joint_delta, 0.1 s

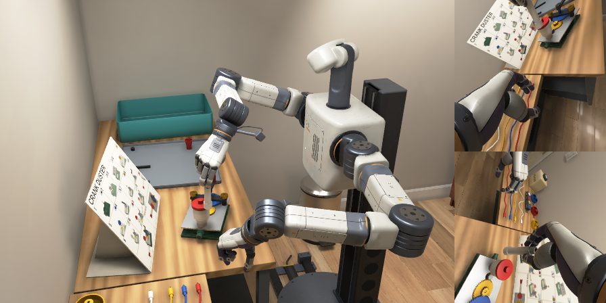R joints 111 4 -90 90 77 -67 27, 523 154 237, 29 -17 -94, 50 86 0, 14, tips 15 31 124, 23 61 125, 6 59 126, -10 43 56, -22 42 51. L joints 86 85 -79 99 113 -67 -39, 488 411 133, 0 0 -100, -64 77 0, 40, tips 15 -20 124, 23 -75 125, 6 -75 125, -10 -41 65, -22 -39 59. Torso joints 606. Base. Camera 676 1303 926, -16 -88 -45, -98 20 -2

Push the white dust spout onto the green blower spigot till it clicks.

R474444479485454513551486t500507498i500497499m500496498r500499500l500500500 L500500500500500500500501t500500500i500500500m500500500r500500500l500500499
